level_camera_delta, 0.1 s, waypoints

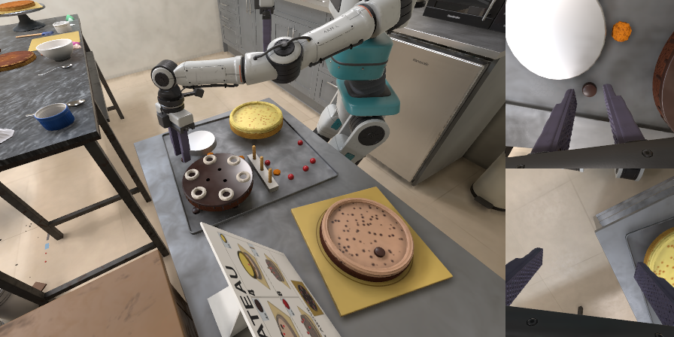R 43 327 1000, 0 100 0, -8 0 -100, 128. L -255 514 582, -8 99 -8, 71 0 -70, 38. Base. Camera 545, -3 71 70, 100 5 0

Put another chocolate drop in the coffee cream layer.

R500500500 L500512500501500499500 B500500500
